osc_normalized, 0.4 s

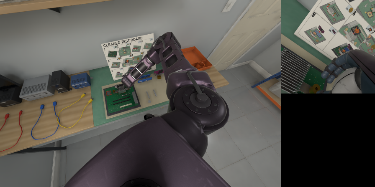R 468 -247 86, -1 0 -100, 83 -55 -1, 21, tips 13 23 105, 20 56 105, 5 56 105, -8 34 55, -18 33 50. Base. Head -42 62. Camera 99 -46 702, 35 -31 -88, -67 -74 0

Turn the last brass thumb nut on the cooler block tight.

[-0.003, -0.001, -0.009, 0.010, -0.007, 0.760, 0.48, 0.000, 0.000, 0.000, 0.000, 0.000, 0.000, 0.000, 0.000, 0.000, 0.000, 0.000, 0.000, 0.000, 0.000, 0.000, 0.000, 0.000, 0.000, 0.000, 0.000]
